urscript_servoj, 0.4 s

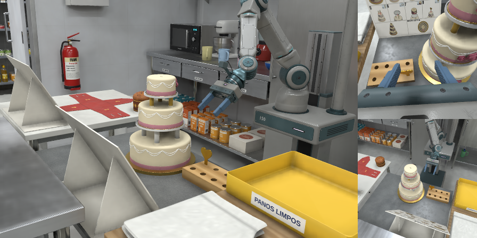R joints 35 32 55 125 52 -36 121, 628 67 218, 79 -2 -61, -2 -100 1, 75. Torso joints 512. Base. Camera 1450 992 557, -57 -77 -29, -81 59 2
servoj([0.6058, 0.5553, 0.9520, 2.1835, 0.9115, -0.6324, 2.1167])
rq_move(81)
set_torso([0.512])
set_base([0.000, 0.000, 0.0000])

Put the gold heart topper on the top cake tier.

servoj([0.4791, 0.7793, 0.9106, 2.2098, 0.7257, -0.8497, 2.2256])
set_base([0.000, 0.000, -0.0002])
